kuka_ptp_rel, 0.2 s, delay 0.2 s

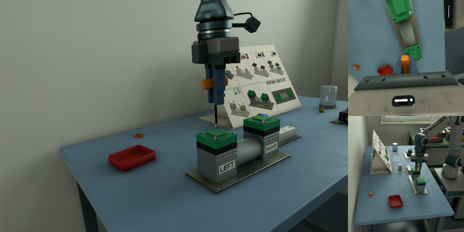R joints -40 8 -11 106 1 66 131, 428 213 168, 0 -1 -100, -98 21 0, 15. Torso joints 430. Base. Camera 44 563 275, 82 -51 -26, -55 -83 -6

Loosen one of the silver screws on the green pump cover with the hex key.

PTP_REL {A1 -0.07, A2 0.46, A3 -0.17, A4 0.43, A5 0.14, A6 -0.65, A7 2.81}
GRIP(0.0)
